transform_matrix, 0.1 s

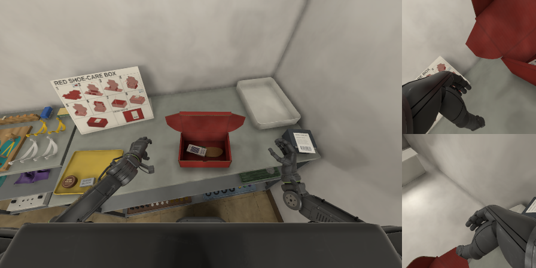R 404 -292 214, 67 71 22, 68 -70 22, 40, tips 12 13 105, 17 66 105, 3 66 105, -11 66 102, -23 67 92. L 431 237 123, 32 0 -95, -95 0 -32, 58, tips 13 -4 105, 18 -74 105, 3 -75 106, -11 -75 102, -23 -76 91. Base. Head 0 56. Camera 123 -1 713, 56 0 -83, 0 -100 0
right matrix: -0.311 0.675 0.669 0.404 -0.001 -0.704 0.710 -0.292 0.950 0.220 0.219 0.214; gripper: 0.040; thumb: 0.012 0.013 0.105; index: 0.017 0.066 0.105; middle: 0.003 0.066 0.105; ring: -0.011 0.066 0.102; little: -0.023 0.067 0.092
left matrix: 0.002 -0.947 0.320 0.431 -1.000 -0.003 -0.003 0.237 0.004 -0.320 -0.947 0.123; gripper: 0.058; thumb: 0.013 -0.004 0.105; index: 0.018 -0.074 0.105; middle: 0.003 -0.075 0.106; ring: -0.011 -0.075 0.102; little: -0.023 -0.076 0.091
base: 0.000 0.000 0.000
head: -0.001 0.977

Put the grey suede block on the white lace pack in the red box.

right matrix: -0.311 0.675 0.670 0.404 -0.002 -0.705 0.709 -0.292 0.951 0.219 0.220 0.214; middle: 0.003 0.066 0.106; little: -0.024 0.068 0.092
left matrix: 0.046 -0.960 0.278 0.409 -0.999 -0.045 0.010 0.304 0.003 -0.278 -0.961 0.115; index: 0.018 -0.075 0.105; ring: -0.010 -0.076 0.102; little: -0.023 -0.077 0.091
head: 0.002 0.976
